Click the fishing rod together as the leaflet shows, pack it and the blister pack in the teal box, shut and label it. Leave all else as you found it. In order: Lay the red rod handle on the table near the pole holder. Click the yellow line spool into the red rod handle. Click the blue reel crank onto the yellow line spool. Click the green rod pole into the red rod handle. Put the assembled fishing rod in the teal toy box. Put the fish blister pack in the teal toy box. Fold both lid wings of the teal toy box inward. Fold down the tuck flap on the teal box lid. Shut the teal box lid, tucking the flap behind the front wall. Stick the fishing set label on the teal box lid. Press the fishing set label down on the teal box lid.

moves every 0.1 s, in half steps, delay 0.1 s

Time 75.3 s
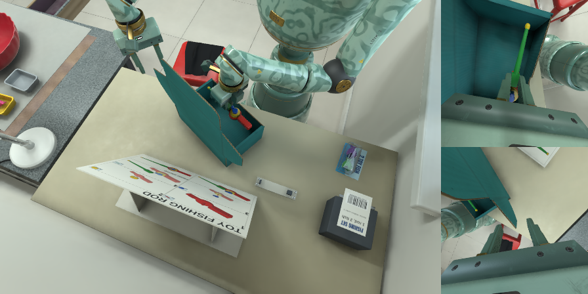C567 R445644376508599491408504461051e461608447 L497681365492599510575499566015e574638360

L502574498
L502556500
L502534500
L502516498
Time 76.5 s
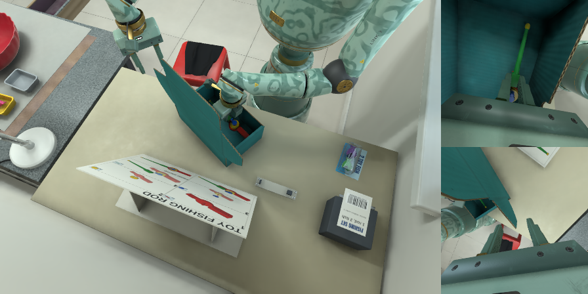C567 R445644376508599491408504461051e461608447 L498697365491599510574500567015e575639360

L500500500
hold
hold
hold
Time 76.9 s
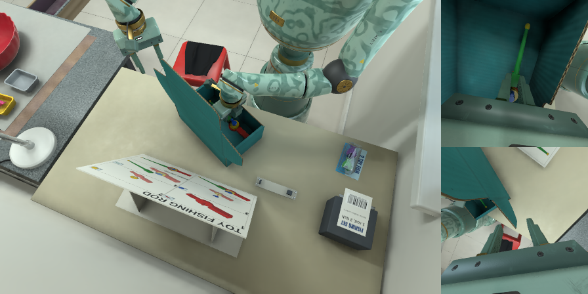C567 R445644376508599491408504461051e462608447 L498697365491599510574500567015e575639360

hold
hold
L500500502500500500512
hold
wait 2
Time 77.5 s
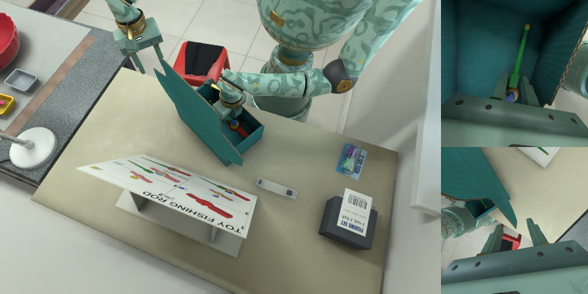C567 R445644376508599491408504461051e461608447 L498697365491599510574500567027e575639360

L502496500
L502486500
L500474500
L500452500
L500428500
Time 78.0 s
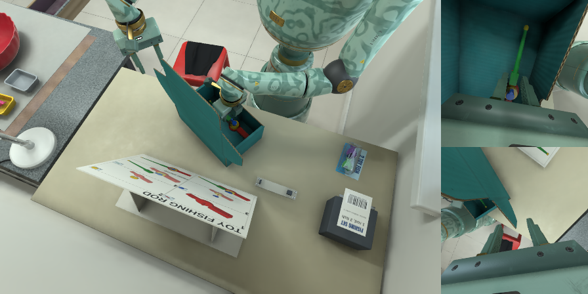C567 R445644376508599491408504461051e461608447 L498693365491599510574500567027e575639360

L500414502
L504410500
L527426484
L554452468500498500500
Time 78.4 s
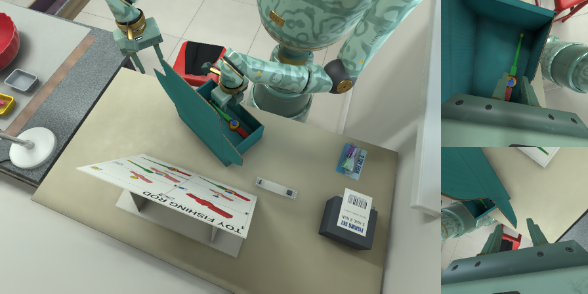C567 R445644376508599491408504461051e462608447 L498675364491599510574500567027e575638359

L575482455500496500500e563508482
L587504448500494498503e581508480
L591516449500492498500e591504482
L591518451500488500504e593498487
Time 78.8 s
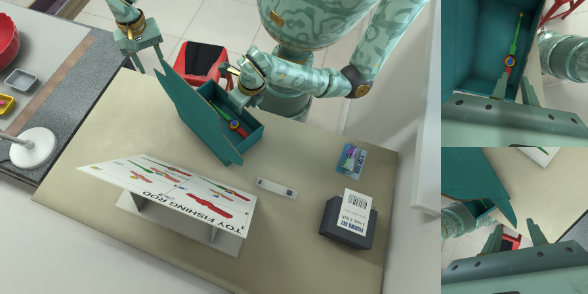C567 R445644376508599491408504461051e461608447 L515672354490599509572501570030e592640355

L593520455500482500500e598494497
L593522457500476500506e599492505
L592522461500468502500e597488515
L592524465500460502509e596484527
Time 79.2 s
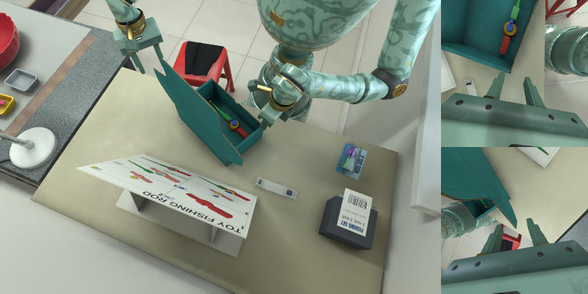C567 R445644376508599491408504461051e462608447 L535677344488599508560501580040e614638356

L588526470500450504500e591482542
L586526474498442504509e584482554
L577522481498438504500e567486561
L565518483498436504509e547490567
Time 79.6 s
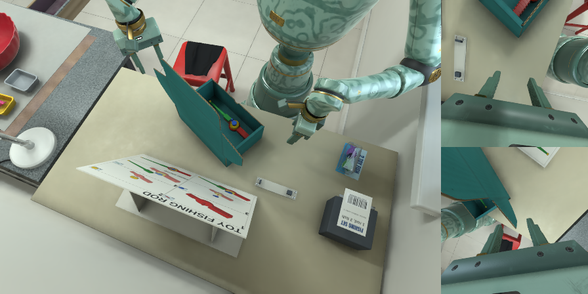C567 R445644376508599491408504461051e462608447 L555682338483598502524502597058e632634367

L555516486498434504500e533492568
L547512489498436504505e519496567
L545510487498436506500e509498566
L545508487500436506500e503498564
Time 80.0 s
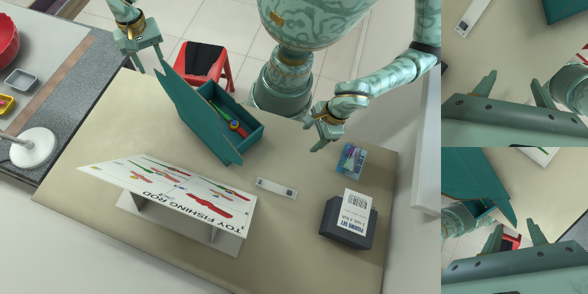C567 R445644376508599491408504461051e461608447 L565685335481598493480503598072e636633378

L547504485500434504500e496498562
L551502480498436504500e492500557
L562500476498438504500
L578500470498442504500
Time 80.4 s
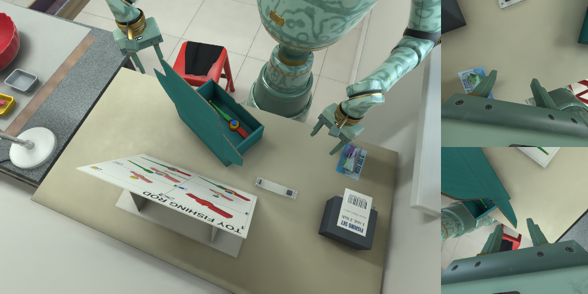C567 R445644376508599491408504461051e461608447 L578687330484597483431501572072e636632394

L582500470498456504500
L580502472500470502500
L561502480500484500500
L539502487500490500500
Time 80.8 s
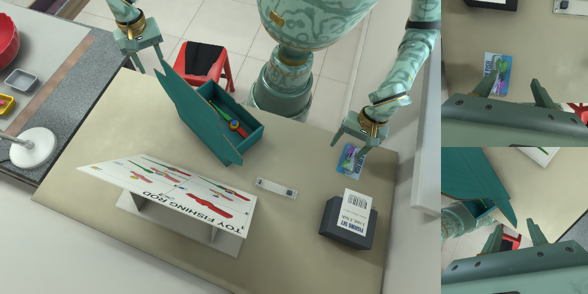C567 R445644376508599491408504461051e461608447 L595687324488597478412500548072e641629397

L518500495
hold
hold
hold
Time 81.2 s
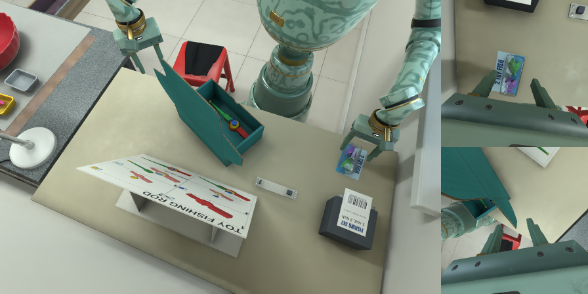C567 R445644376508599491408504461051e461608447 L599687323488597478411500545072e641628398

hold
L502512500498500500500
L506526502
L506538502
L506544502500498500500
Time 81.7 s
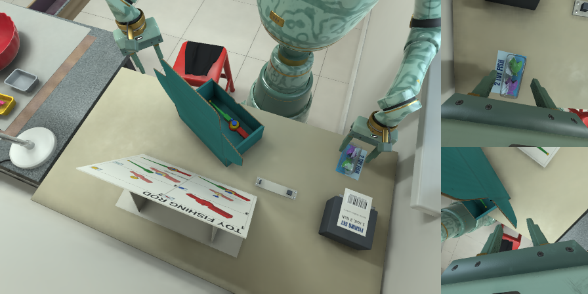C567 R445644376508599491408504461051e461608447 L600692323488597477411500545072e641628398

L504540500
L502528500
L500514502
L500504502
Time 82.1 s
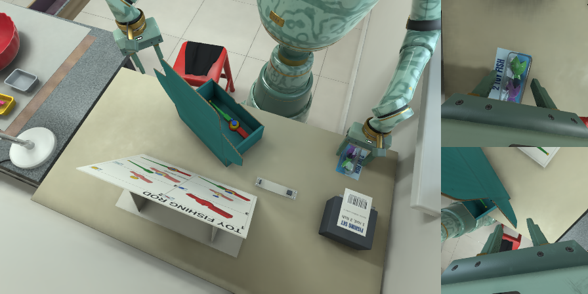C567 R445644376508599491408504461051e461608447 L600699323488597477410500545072e639629398

hold
L500500500500500500497
L500500500500500500496
L500498500498500500497
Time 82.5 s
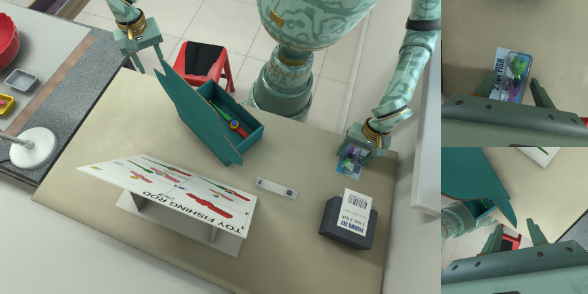C567 R445644376508599491408504461051e461608447 L600699323488597477411500545068e639629398

hold
L500500500500500500497
hold
L500500500500500500497
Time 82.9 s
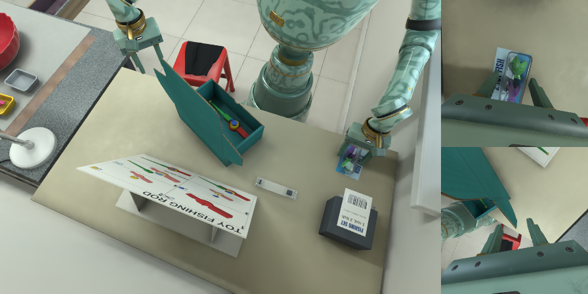C567 R445644376508599491408504461051e461608447 L600699323488596476411500545063e639629399

hold
L500498500500500500497
hold
L500500500500500500497
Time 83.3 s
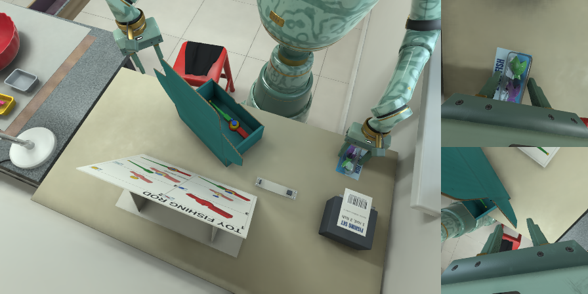C567 R445644376508599491408504461051e461608447 L600699323488596476411500545057e639629399

hold
L500500500500500500497
hold
L502498500500500500497
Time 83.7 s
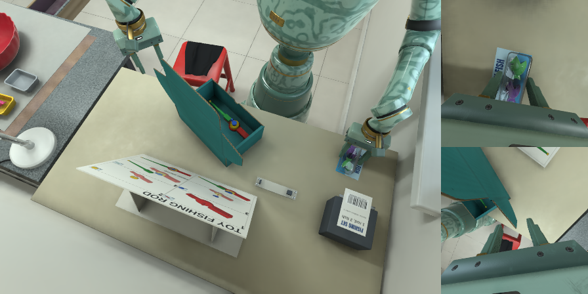C567 R445644376508599491408504461051e461608447 L600699323488596476411500545051e639629399

hold
L500500502500500500497
hold
L500500502500500500497
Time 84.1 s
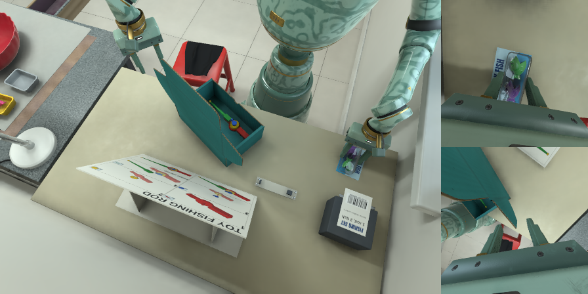C567 R445644376508599491408504461051e461608447 L600699323488596476411500545046e639629399

L500500500
hold
hold
L500500500500500500497
L500500500500500500496
L500500500500500500508
hold
L500500500500500500508
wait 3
L500488500
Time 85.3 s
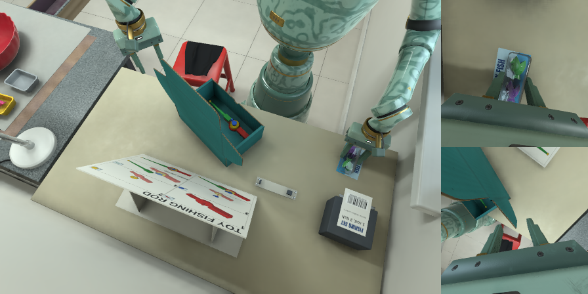C567 R445644376508599491408504461051e461608447 L600699323488596476411500545043e639629399

L500470502
L493448509500502500500
L481434517500506500500e505492512
L454440533500514500500
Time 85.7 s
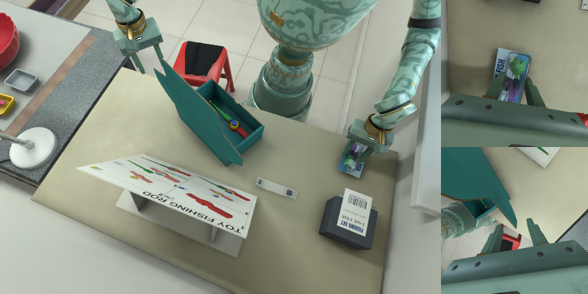C567 R445644376508599491408504461051e461608447 L599691324488596476411500546043e640628400

L427458545500524500500
L407468539498538498500
L398472525498550498500
L401474511498560500500
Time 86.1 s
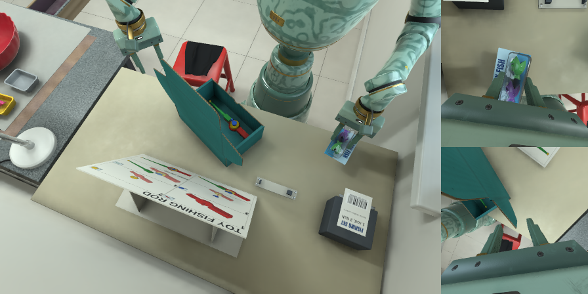C567 R445644376508599491408504461051e462608447 L582681332484596478423502564043e637631398

L402472505498566500500
L404470505498568498500e470526416
L404468509498568498500e458524417
L403468513496566500500e450522417
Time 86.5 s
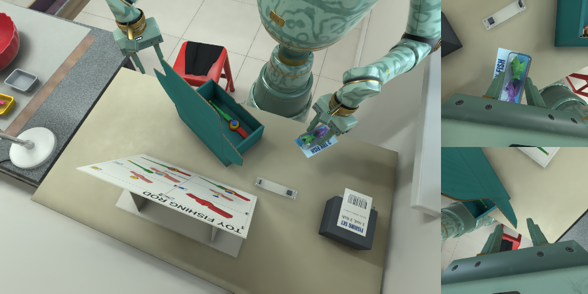C567 R445644376508599491408504461051e462608447 L560675334476596486463504593043e631636380

L401470519496564500500e438520420
L401476523498558500500e425518431
L400482527498556500500e416514442
L398486531498552500500e409510454
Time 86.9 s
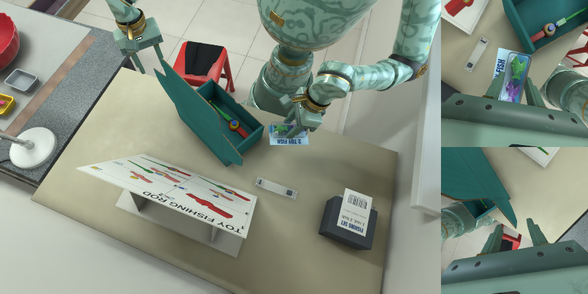C567 R445644376508599491408504461051e461608447 L538669338472596497510506599043e615640364

L398490535498548500500e405506465
L400494535498544500500e406502475
L400498535498542500500e405498483
L399502539500540500500e405494491
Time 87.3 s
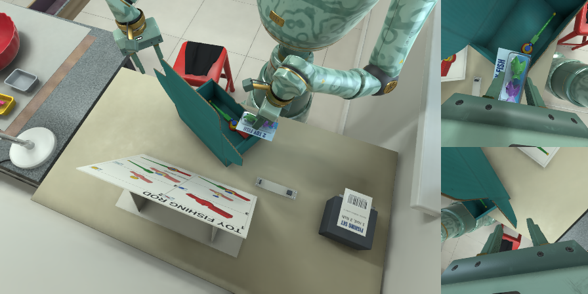C567 R445644376508599491408504461051e462608447 L519668344473596504541508591043e599641359

L401504539500536500500e407490495
L406504537498534502500e416486498
L416504534498530502500
L440504524500522502500
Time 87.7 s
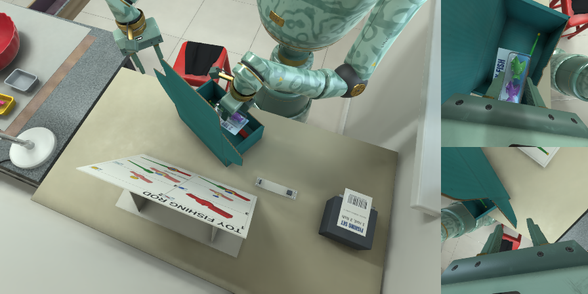C567 R445644376508599491408504461051e461608447 L497668353476596511566508575043e579639357

L465502515500512502500
L484500507
L494500504500500500500
L500500502
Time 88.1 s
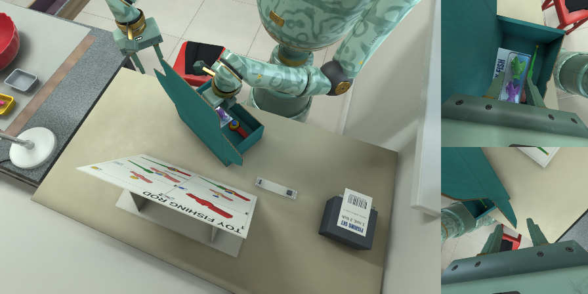C567 R445644376508599491408504461051e461608447 L488669356477596513574509567043e570636357

hold
hold
hold
L493504511
L482510523
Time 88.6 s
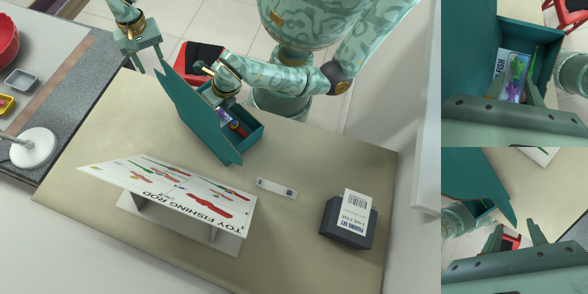C567 R445644376508599491408504461051e461608447 L488669357477596513574509567043e570636357

L469518540
L461532549
L473556538
L487576517
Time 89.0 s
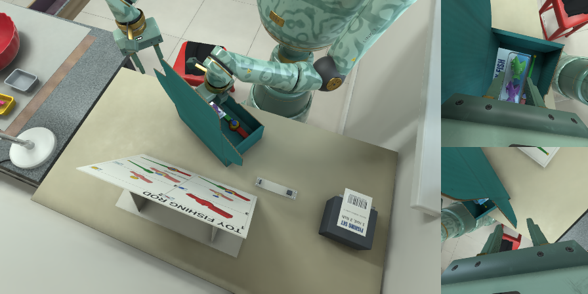C567 R445644376508599491408504461051e461608447 L481675365477597513574509566043e565635362

L498582502
L502580498
L502562498500500502500
L502540498
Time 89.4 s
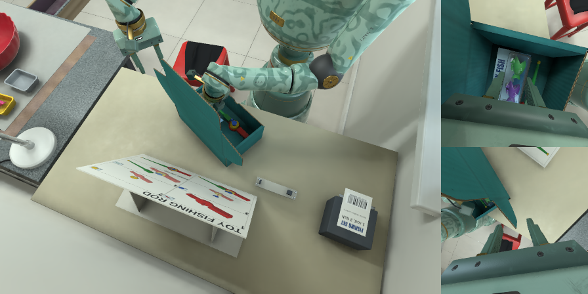C567 R445644376508599491408504461051e461608447 L480693367477596513574509566043e565636362

L502518498
hold
hold
hold
hold
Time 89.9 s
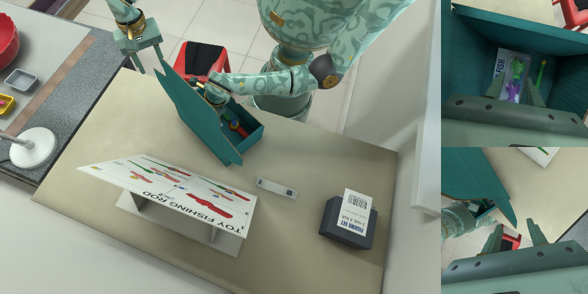C567 R445644376508599491408504461051e461608447 L480696366476596513574509566043e565636362

L500502500
L500506500
L500498500
hold
hold
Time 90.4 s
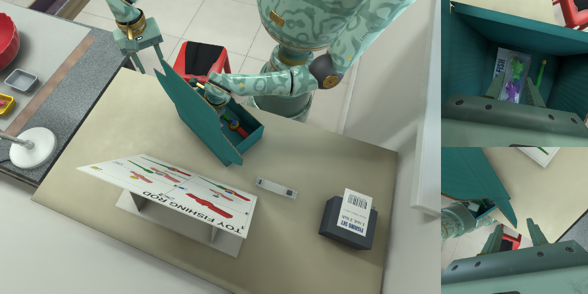C567 R445644376508599491408504461051e461608447 L480696366476596513574509566043e565636362

L502500502
hold
hold
R500498506500498500500 L500498500500500500513
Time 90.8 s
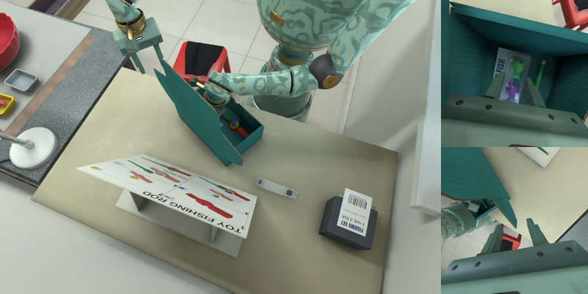C567 R445644376508599491408504461051e461608447 L480696366476596513574509566043e565636362

R501498512500496500500
hold
L502498500
L502488498
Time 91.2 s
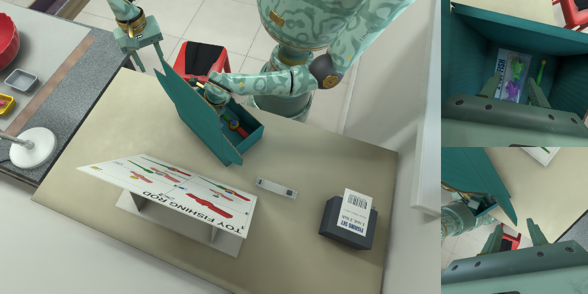C567 R445644378508599491409504459051e461609449 L480696366476596513574509566056e566636362

L502474500
L500452502
L500430502
L500418500
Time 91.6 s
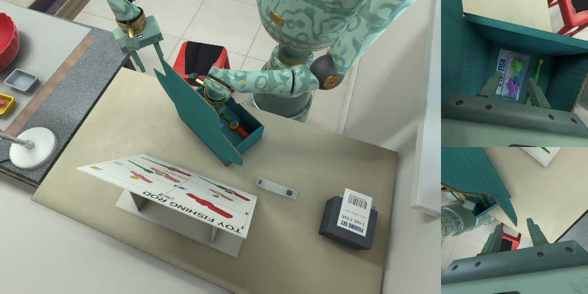C567 R445644378508599491409504459051e461609449 L480688366476596513574509566056e566636362

L504412498502500500500
L525420486506498500500
L548434475512494501497
L568452463516490503500
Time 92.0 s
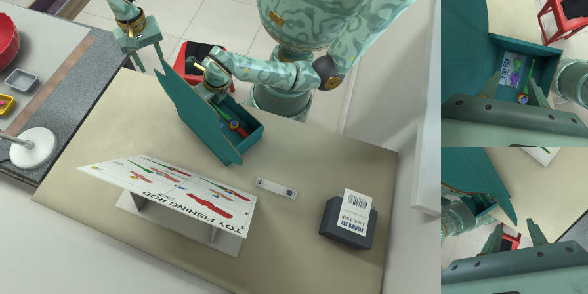C567 R445644378508599491409504459051e461609449 L482672365476596514574508567056e567636360

L577466452518490503500
L574470447520490503500e564506469
R500500502 L570470439522488502500e560500466
L561470433520488503500e555490456
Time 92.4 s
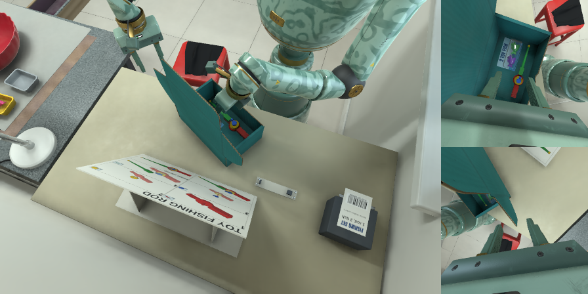C567 R445644378508599491409504459051e461609449 L499663353471592526567500574053e583638353

L555468428518490503497e551484450
L550468420514492503500e542478449
L546470417512494503500e537474449
L540470417512494501500e529470450
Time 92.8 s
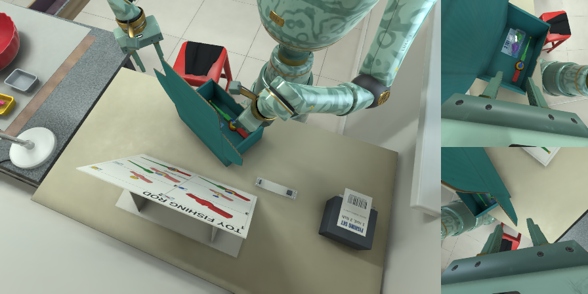C567 R445644378508599491409504459051e461609449 L511656336466587535562492578050e593633342

L534472413510494501500e519468451
L524474408510494501500e505466452
L510476409510494501500e487466455
L490482416510492501500e467466462
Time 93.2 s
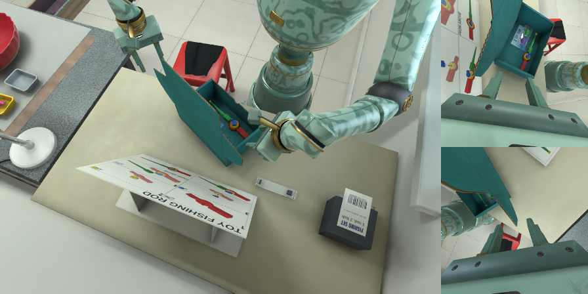C567 R445644378508599491409504459051e461609449 L517650317463583541558486580050e594626331

L475488430510492503500e454468471
L475494452e457476481
L482498471502498500500e471486490
L491498489
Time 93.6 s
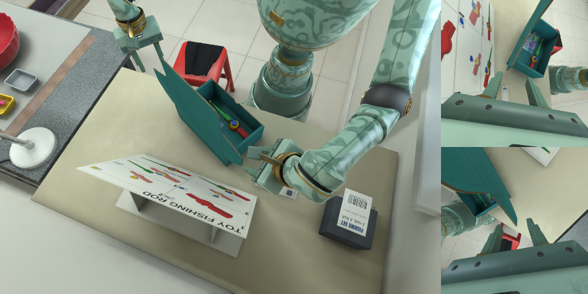C567 R445644378508599491409504459051e461609449 L513648303460580545555481581050e585620326

L498498498500498500500
hold
L500500502
hold
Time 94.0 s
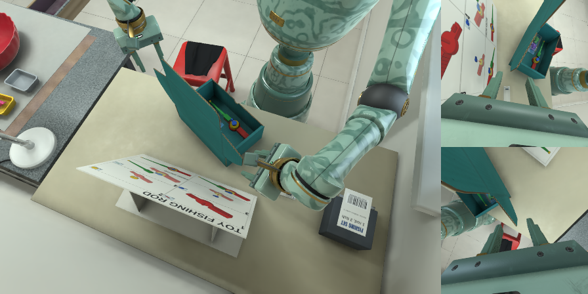C567 R445644378508599491409504459051e461609449 L512648302460580545555481582050e585620326

hold
hold
L496496502498502500500e505492492
L492490505498504502500e515480481
L490488507500504502500e526470470
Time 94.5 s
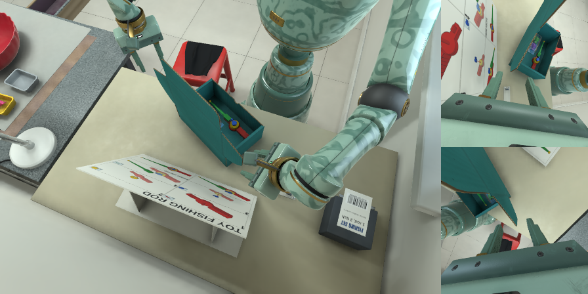C567 R445644378508599491409504459051e461609449 L511647303460580545555482581050e586618324

L494492506e534462464
L502500504e539458463
L510506501502498500500e540460469
L512510497502496500500e533466478
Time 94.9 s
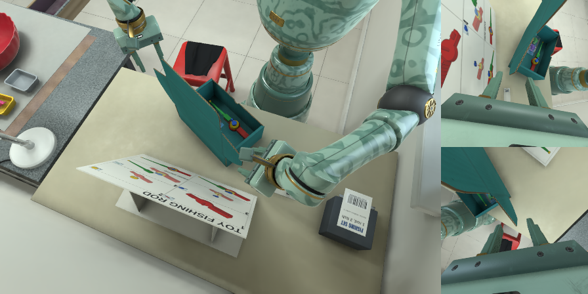C567 R445644378508599491409504459051e461609449 L511647303461580545556482581050e594610317

L510508497500496500500e521478486
L506502500500498500500
hold
L500500500
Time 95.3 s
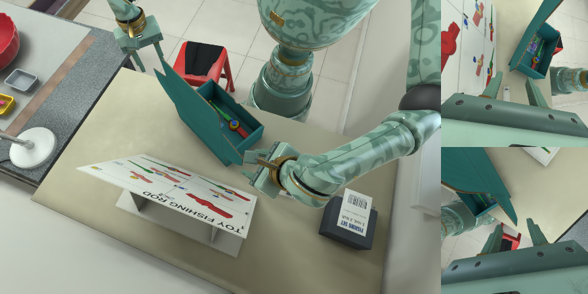C567 R445644378508599491409504459051e461609449 L512648303460580545555482582050e597607315

hold
hold
R502506500 L496504504
R504516498500500500496 L493510509500500500497
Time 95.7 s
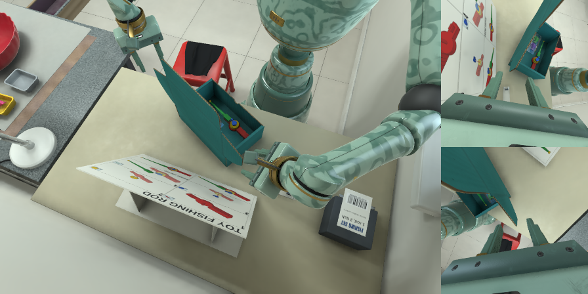C567 R445644378508599491409504459051e461609449 L512648303460580545555481582050e597607315

R506530498 L485522513
R508542495 L477532520
R508550495498502500500 L473536522
R508548495498502500497 L475534522500502500500
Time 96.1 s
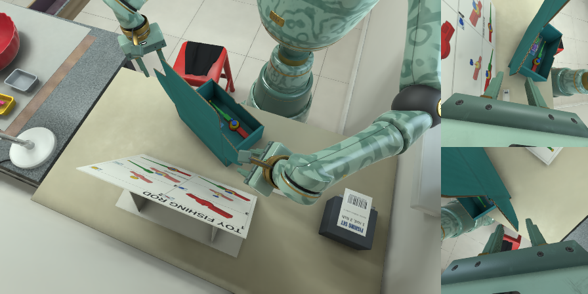C567 R446650377508599492409504459047e464612448 L509653305460580545555481582047e594610317

R508538497 L481526517
R504524498500500500460 L489516509500500500460
R504512498500500500460 L494508504500500500460
R502502500500500502486 L498502502498500502465
